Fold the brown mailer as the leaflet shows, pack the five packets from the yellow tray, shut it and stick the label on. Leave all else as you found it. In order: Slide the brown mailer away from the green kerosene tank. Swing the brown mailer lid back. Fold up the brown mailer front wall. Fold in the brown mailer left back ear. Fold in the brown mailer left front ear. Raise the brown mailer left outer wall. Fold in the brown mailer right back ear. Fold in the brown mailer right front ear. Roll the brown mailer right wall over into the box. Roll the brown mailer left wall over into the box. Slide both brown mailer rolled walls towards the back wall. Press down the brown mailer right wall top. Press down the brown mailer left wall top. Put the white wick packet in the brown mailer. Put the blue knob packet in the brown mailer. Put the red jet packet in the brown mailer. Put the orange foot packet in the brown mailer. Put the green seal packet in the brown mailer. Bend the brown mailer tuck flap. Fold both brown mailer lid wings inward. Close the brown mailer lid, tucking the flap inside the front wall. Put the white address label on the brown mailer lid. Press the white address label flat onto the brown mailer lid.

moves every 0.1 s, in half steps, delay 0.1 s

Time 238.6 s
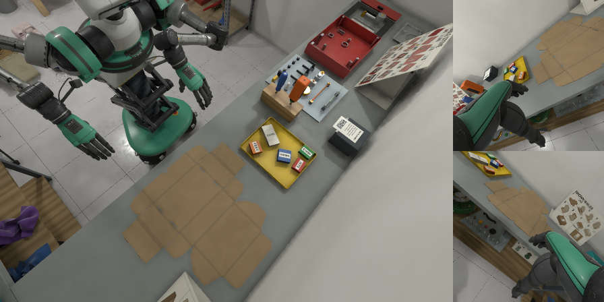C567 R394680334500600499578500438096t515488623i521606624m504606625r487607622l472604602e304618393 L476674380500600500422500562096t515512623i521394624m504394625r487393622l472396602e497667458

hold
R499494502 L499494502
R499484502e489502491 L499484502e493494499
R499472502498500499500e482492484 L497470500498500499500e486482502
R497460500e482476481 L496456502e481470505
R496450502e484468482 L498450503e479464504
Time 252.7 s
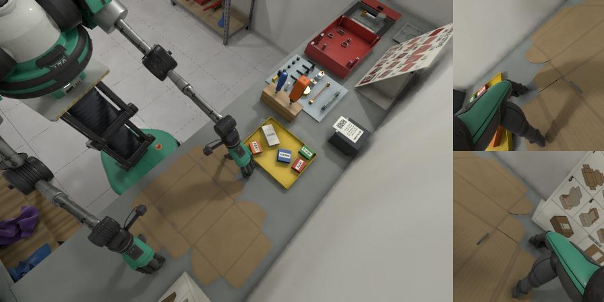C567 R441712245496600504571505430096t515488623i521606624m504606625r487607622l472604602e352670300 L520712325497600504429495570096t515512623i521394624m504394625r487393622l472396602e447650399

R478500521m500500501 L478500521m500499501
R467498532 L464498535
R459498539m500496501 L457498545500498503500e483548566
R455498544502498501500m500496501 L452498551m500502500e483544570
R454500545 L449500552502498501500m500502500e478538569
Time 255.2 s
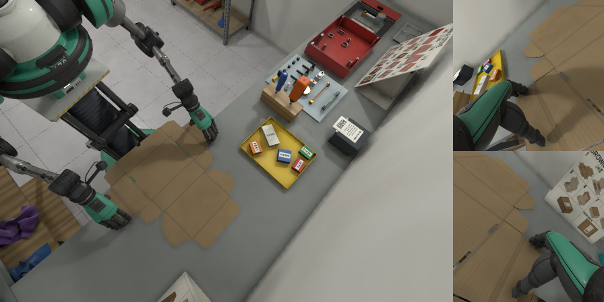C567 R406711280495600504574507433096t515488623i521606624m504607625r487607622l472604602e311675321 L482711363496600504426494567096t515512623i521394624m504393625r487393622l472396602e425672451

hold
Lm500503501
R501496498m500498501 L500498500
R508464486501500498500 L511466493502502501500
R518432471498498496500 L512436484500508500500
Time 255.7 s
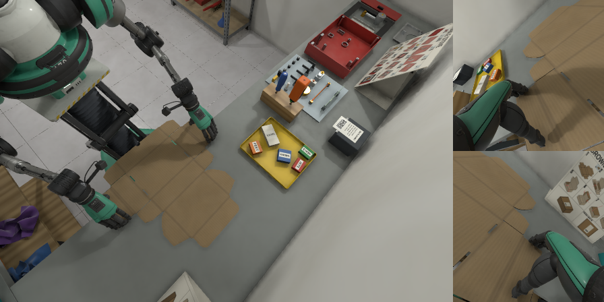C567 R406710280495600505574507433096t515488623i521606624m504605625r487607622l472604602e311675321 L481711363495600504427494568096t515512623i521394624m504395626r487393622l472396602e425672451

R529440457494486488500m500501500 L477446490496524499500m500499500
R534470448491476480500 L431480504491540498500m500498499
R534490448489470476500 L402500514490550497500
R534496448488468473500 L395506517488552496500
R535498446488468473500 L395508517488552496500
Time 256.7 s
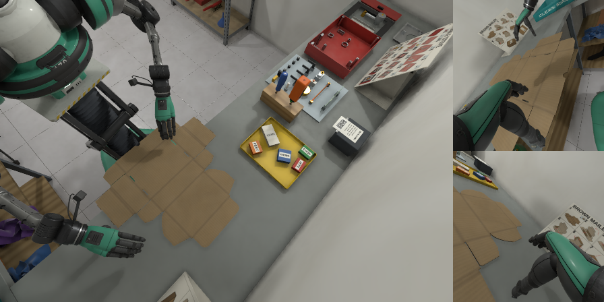C567 R425700253534594494591466477096t515488623i521606624m504606625r487607622l472604602e312668301 L441705366500599490495510599096t515512623i521394624m504394625r487393622l472396602e420661475

R519498464491484483500 L440506508493530499500
R508500486 L478502503497512500500
hold
hold
hold
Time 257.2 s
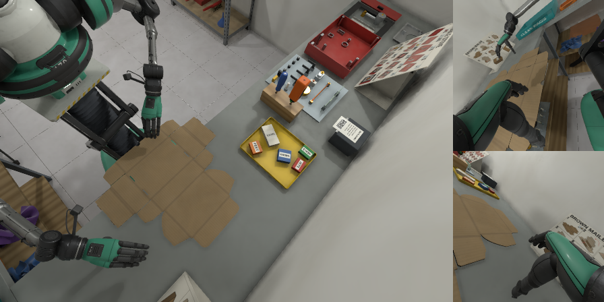C567 R429699247543590494589456488096t515488623i521606624m504606626r487607622l472604602e315665295 L431706368499599486514514598096t515512623i521394624m504394625r487393622l472396602e421656480

Lt517492502i501493497m500497500
Lt548461497i502480490m500484497r499492498l499498499
Lt559431480i504471482m500471491r498479491l496494496
Lt538411460i505469476m500462482r496474486l492488490
Lt496418454m501475486r496473481l491486488
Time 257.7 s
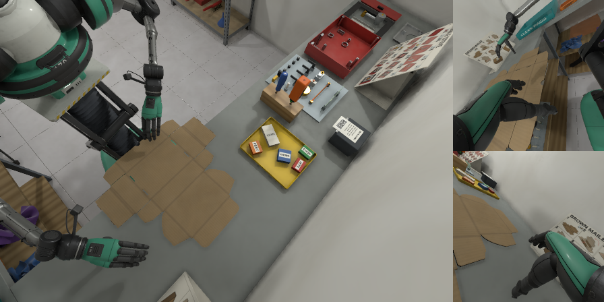C567 R429700247543590494589456488096t515488623i521606624m504606626r487607622l472604602e315665295 L431706368498599486513514598078t572464614i524371612m504371620r486379616l470392600e421656480

Lt478448469i502491490m501486489l492487487
Li501496495m500492492r499490490
Lt489493497
Ll499498497
Rt517508502i501507497m500504499r500501500 Li500497496
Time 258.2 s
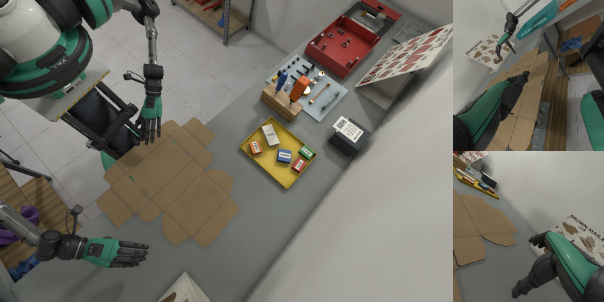C567 R429700247543590494589456488096t515488623i521606624m504606626r487607622l472604602e315665295 L431706368498599486513514598028t557396574i527360601m504347603r483356598l461379588e421656480

Rt548539497i502518491m500517497r499508497l499502499
Rt559569480i504531480m500530490r498521491l496506496
Rt538589460i505530477m500538481r496526486l492512490
Rt496582454m500525485r496526482l491514488
Rt478552469i502507492m500513490r497516486l492513486
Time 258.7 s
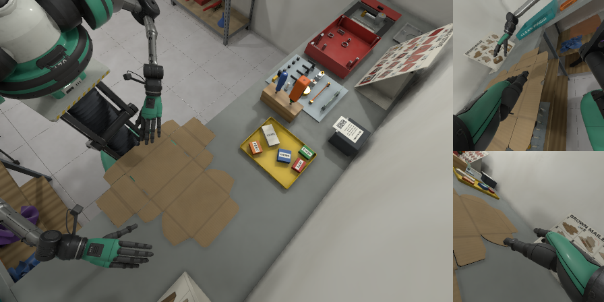C567 R429700247543590494589456488047t578580587i526639603m504646609r484634608l465614595e315665295 L431706368498599486513514598028t555396574i526360601m504347602r483356598l461380589e421656480

Rt485519490i501504496m500507493r499506495l496506493
Rt494502502i501502498m500497503r500499501l498502497
Rt495493510i502491508m500450522r501473517l500494505
Rt487487515i502479516m501401502r505421512l505458515
Rt478482514i502474518m501402459r507401472l514425494
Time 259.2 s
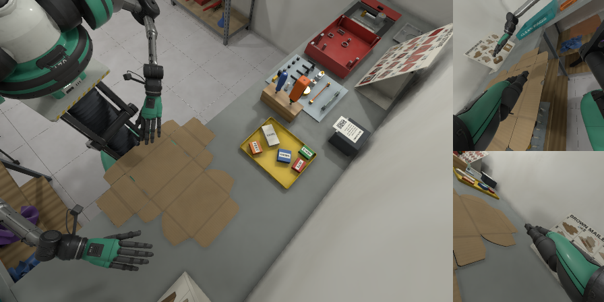C567 R429700247543590494589456488016t557597583i528635606m504620624r483625613l462614595e315665295 L431706368498599486513514598028t555396574i526360601m504347602r483356598l461380589e421656480

Rt479485508m501442442r506430444l516429460
Rt485492502i500489505m500485457r503475446l519465452
R500500500t494497499i499494502l507495471
Rt499497501m500500494l499500490
R500504500501498498500t500497502m500501498l500500496 L498504499
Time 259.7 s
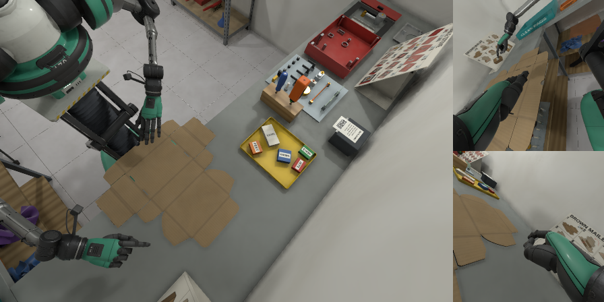C567 R429700247543590494589456488000t533581593i529610621m505540565r491538560l479537559e315665295 L431706368498599486513514598028t555396574i526360601m504347602r483356598l461380589e421656480

R504526498499494494500t500497502 L491524495
R508550496499492492500t500499500l500500498 L482544491
R511562493500490490500t499500500 L479554488
R511562493499488489500 L480556489
R508546496499490492500l500501499 L486548492
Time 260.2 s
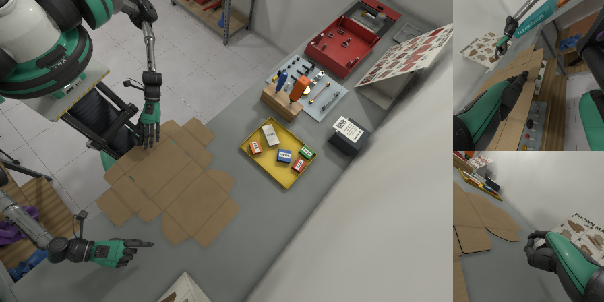C567 R430710246549587497587451493000t533578594i528610621m505541564r491538559l478537555e320668297 L427715366498599486514514598028t555396574i526360601m504347602r483356598l461380589e418660478

R507530501499494494500 L494536495
R507516501498496496500 L500528497
R506512502498494496500 L501526498
R504510501500494497500 L501526498
R504510501501496498500 L501526498
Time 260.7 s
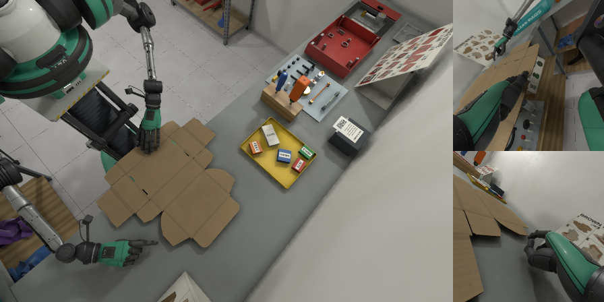C567 R432717247553585500585447499000t532578595i528610621m505541564r491538559l478538554e327671300 L426724365498599486514514598028t555396574i526359601m504346601r483356598l461380589e415663475

R506512502501496498500 L502526497m500501500
R506512502500496497500 L501524498
L501516498r499500500
R503502502500496500500
R518500512500490500500 L500500500
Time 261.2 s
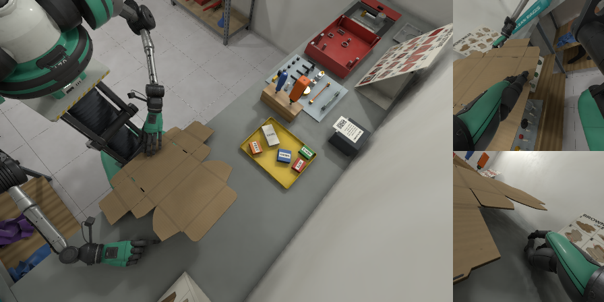C567 R434719247555584502584445502000t532578595i528610621m505541564r491538559l478538554e331672300 L426730365498599486514514598028t555396574i526359601m504347601r482354596l461380589e415665473

R537502524500482497500 Lr500501501
R549500531500478497500
R552500531501476496500 Lr500501502
R550500530501476496500
R549502531501476496500 Lr500502502
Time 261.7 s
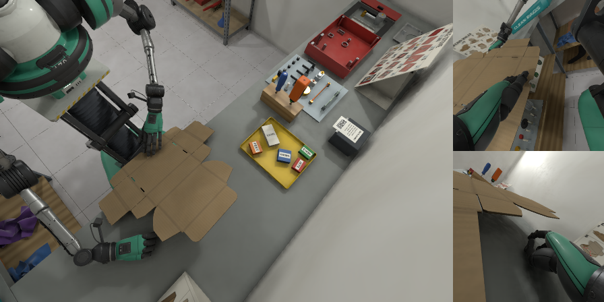C567 R444720254556582512580443516000t532578595i528610621m505541564r491538559l478538554e341670297 L426730365499599486514514598028t555396574i526359601m504347601r482354597l461380589e415664473

R548502530500476497500 Lr500503503
R546502529500478497500
R528500517500486500500 Lr500501501
R509500507
R500498500500500500500
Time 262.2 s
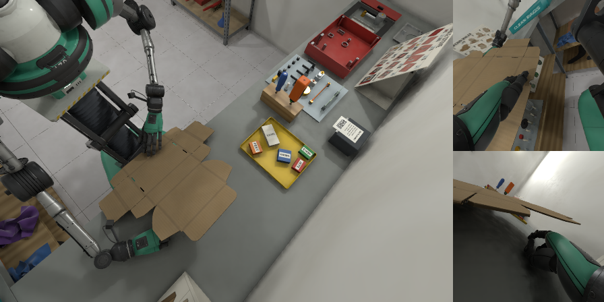C567 R455720261554581522575441530000t532578595i528610621m505541564r491538559l478538554e357665294 L426730365498599486514514598028t555396574i526359601m504347601r482355598l461380589e415664473

hold
L500498500
L502492501
L502484501e495502503
L500480500e495500503
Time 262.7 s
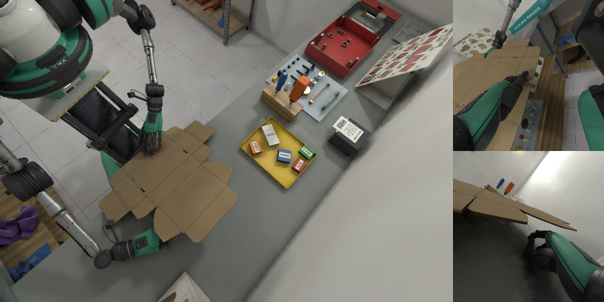C567 R455720261555581521575441530000t532578595i528610621m505541564r491538559l478538554e357665294 L426728365499599486514514598028t555396574i526359601m504347601r483355597l461380589e415664474

R498500499 L498478499
L500460500r500500499
L504446495r500499499
L516446470
L533456439
